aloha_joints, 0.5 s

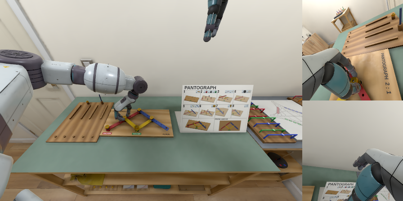R joints 137 29 -73 101 77 -105 74, 689 -14 528, 0 0 -100, 99 -11 0, 119, tips 21 -14 152, 30 130 154, 6 130 155. L joints 123 54 -114 108 96 -107 -168, 575 355 59, -1 -2 -100, 75 -66 0, 16, tips 29 -40 153, 34 -80 155, 7 -73 152. Torso joints 453. Base. Camera 210 29 571, 72 27 -63, 35 -94 0
[2.141, 0.947, -1.994, 1.893, 1.681, -1.864, -2.935, 0.14, 0.029, -0.040, 0.153, 0.034, -0.080, 0.155, 0.007, -0.073, 0.152, 2.397, 0.509, -1.279, 1.769, 1.344, -1.833, 1.287, 1.00, 0.021, -0.014, 0.152, 0.030, 0.130, 0.154, 0.006, 0.130, 0.155, 0.453, 0.000, 0.000, 0.000]

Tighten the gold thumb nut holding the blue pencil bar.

[2.184, 0.940, -1.950, 1.836, 1.867, -1.900, -2.725, 0.27, 0.022, -0.032, 0.153, 0.034, -0.085, 0.155, 0.009, -0.084, 0.155, 2.396, 0.508, -1.280, 1.767, 1.343, -1.832, 1.286, 1.00, 0.021, -0.014, 0.152, 0.030, 0.130, 0.154, 0.006, 0.130, 0.155, 0.453, 0.000, 0.000, 0.000]
